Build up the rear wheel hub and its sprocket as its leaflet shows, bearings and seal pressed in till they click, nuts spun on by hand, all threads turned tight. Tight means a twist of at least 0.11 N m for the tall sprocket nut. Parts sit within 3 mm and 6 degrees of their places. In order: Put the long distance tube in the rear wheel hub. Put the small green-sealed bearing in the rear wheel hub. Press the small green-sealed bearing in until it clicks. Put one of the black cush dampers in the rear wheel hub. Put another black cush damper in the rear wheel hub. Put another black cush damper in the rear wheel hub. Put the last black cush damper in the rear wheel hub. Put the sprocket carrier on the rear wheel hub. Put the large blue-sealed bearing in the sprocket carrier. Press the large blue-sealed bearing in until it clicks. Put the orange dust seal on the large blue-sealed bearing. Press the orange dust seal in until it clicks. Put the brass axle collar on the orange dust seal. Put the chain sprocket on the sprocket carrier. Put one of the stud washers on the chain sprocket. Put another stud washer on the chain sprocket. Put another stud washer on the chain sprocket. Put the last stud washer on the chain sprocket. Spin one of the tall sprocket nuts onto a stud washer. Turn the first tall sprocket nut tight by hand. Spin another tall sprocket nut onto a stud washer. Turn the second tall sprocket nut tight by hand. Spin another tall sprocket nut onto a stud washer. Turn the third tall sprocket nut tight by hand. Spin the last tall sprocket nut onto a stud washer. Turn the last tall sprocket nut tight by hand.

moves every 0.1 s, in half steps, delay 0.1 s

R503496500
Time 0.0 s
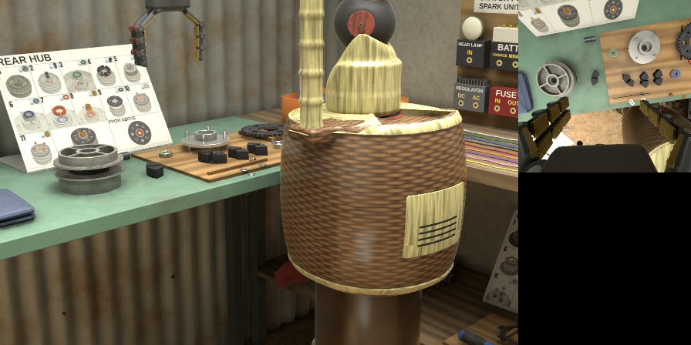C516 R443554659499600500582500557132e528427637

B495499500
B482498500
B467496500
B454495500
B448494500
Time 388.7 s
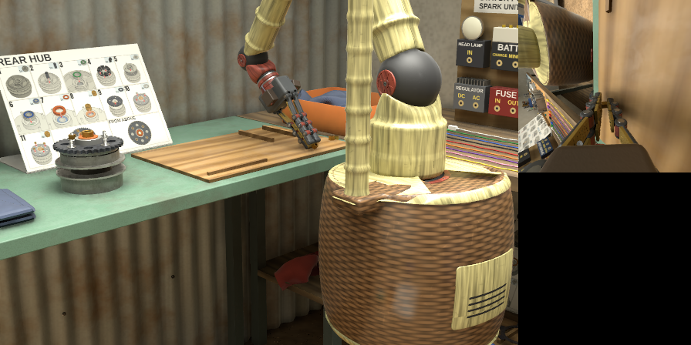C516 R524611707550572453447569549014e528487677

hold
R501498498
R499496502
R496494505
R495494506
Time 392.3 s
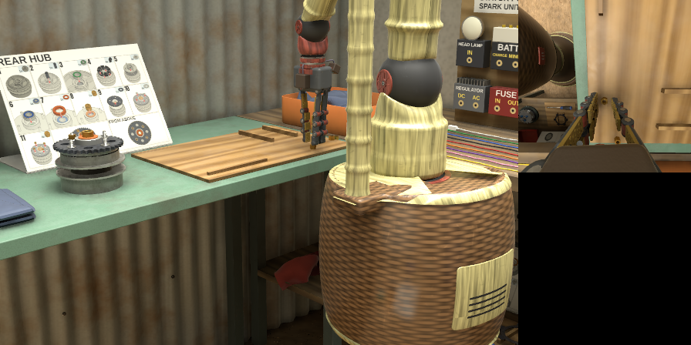C516 R527609707500600500426500568027e555462643

R501506498
hold
hold
hold
hold
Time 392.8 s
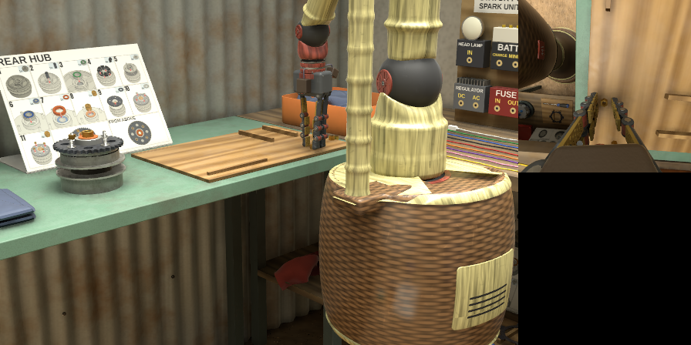C516 R527611707500600500425500566026e554463644

hold
R501498498500500500496
hold
R501498498500500500496
R501498498500500500505
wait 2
R501464498500494500500
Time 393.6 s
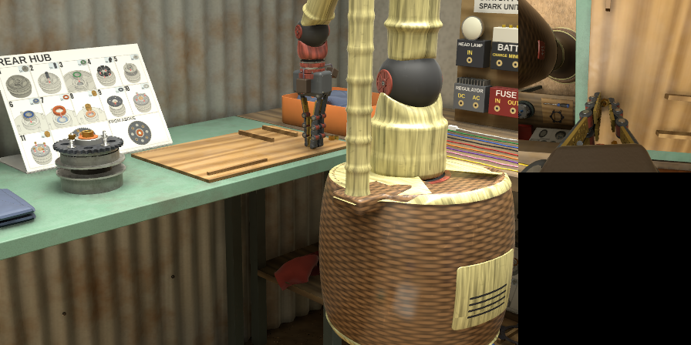C516 R527611707500600500425500566013e554463644

R497426497500488500500
R488392493500480500500
R480382483500474500500
R459384474499468502500
R438398462497464500500
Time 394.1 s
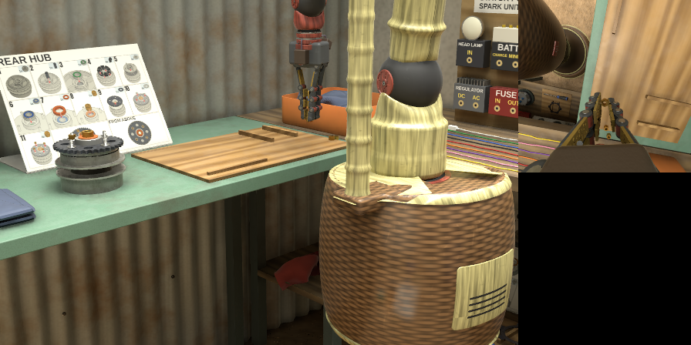C516 R523586704500600501414499551013e560455628

R416432448498460499500
R399464437497460500500
R391486430497458500500
R391494430497458503500
R393498429497456503500
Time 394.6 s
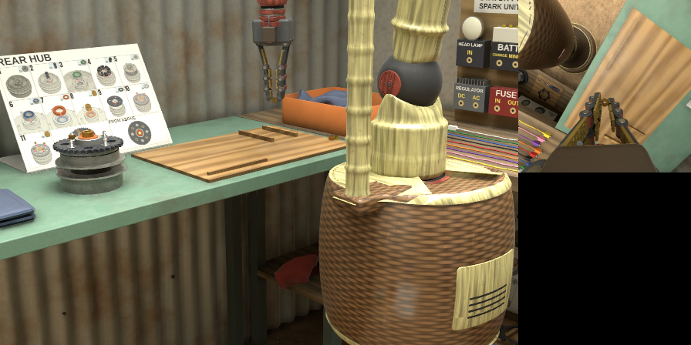C516 R497577688502600501402501518013e557454623

R393498429497456503500
R390496429497456503500
R390498429497454503500
R390498429497454503500
R391498430497454503500
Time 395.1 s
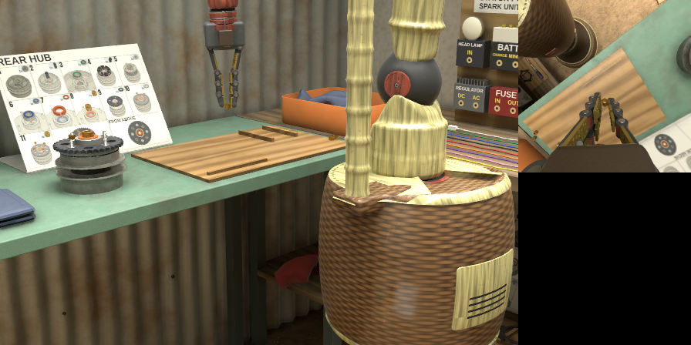C516 R468577671502600501402502478013e545456624

R391496430497456503500
R391496430499456502500
R393498429499456502500
R390498429497456503500
R390498429497458503500
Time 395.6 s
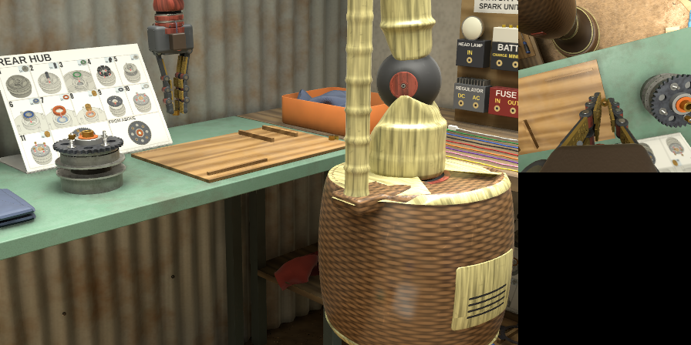C516 R439577653502600500418502442013e527461623

R391498430499458504500
R393498429500460503500
R390496429500462503500
R391498430499466502500
R394500433497468503500
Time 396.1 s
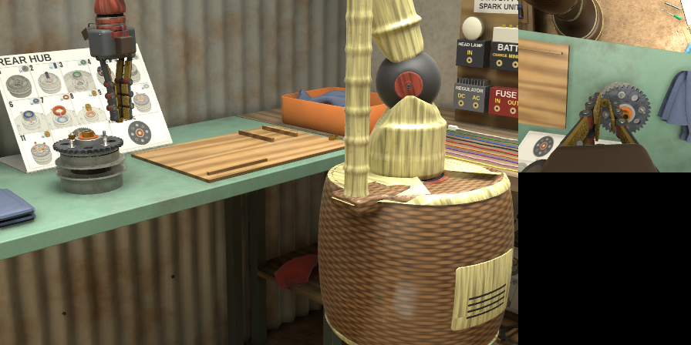C516 R411577635501600501443502418013e507470619

R409502440497474503500
R427504450499482504500
R459512471
R486518488
R503514500499500502500
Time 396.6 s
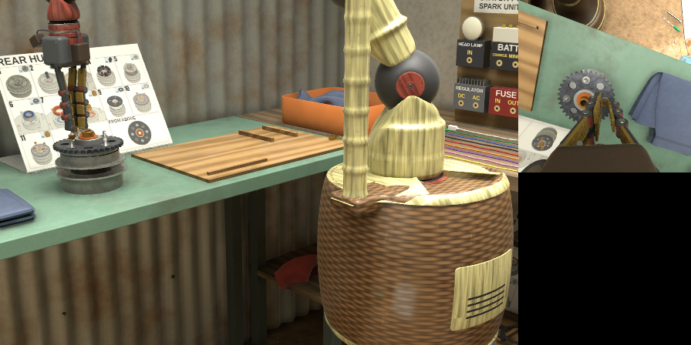C516 R394581625500600500454500411013e495479616

hold
hold
hold
R490500502
R481504507
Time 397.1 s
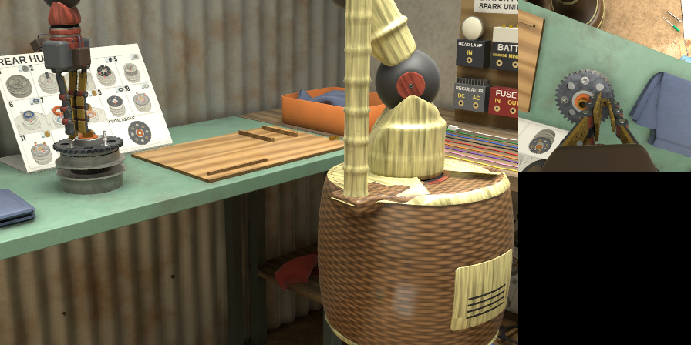C516 R394581626500600500454500411013e494480616

R485506506
R497506500
R507502498
R510502498
R506502499
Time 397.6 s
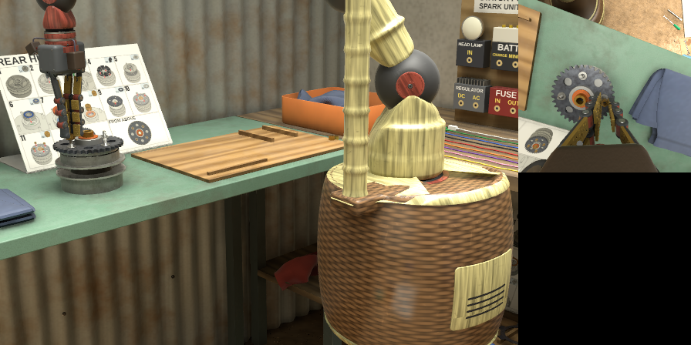C516 R392584626500600500454500411013e492482617

R503504500
R500504500
R501504498
R501502498
R501502498
